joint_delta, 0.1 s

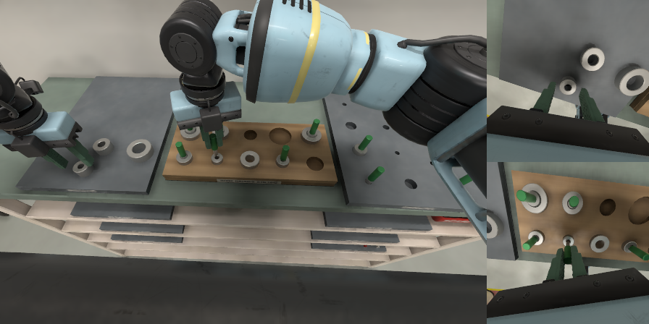R joints 117 0 -85 83 90 -94 64, 464 79 99, 1 1 -100, 32 -95 -1, 14. L joints 121 76 -97 117 -90 87 -129, 425 387 59, 0 0 -100, 16 -99 0, 46. Torso joints 405. Base. Head 3 56. Camera 185 3 438, 56 2 -83, 4 -100 0

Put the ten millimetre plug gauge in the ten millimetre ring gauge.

R495500496501495504500486 L488499496500490487502500 B500500500
